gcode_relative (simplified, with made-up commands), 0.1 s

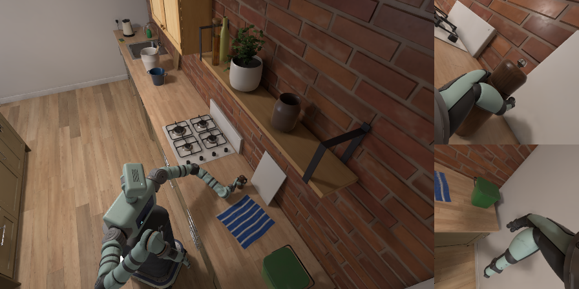R 457 -239 464, 0 0 -100, 100 0 0, 81, tips 13 -10 103, 18 89 104, 3 90 105. L 612 551 81, 94 34 0, 34 -94 0, 9, tips 14 -34 100, 17 -56 103, 4 -54 103. Camera 697 -514 1590, -21 65 -73, 94 34 3

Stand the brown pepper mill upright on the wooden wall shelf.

T1 G91 G1 X0.3 Y0.2 Z-0.1
T2 G91 G1 X0.2 Y0.1 Z6.5 A0.0 B0.0 C0.0 S0.0
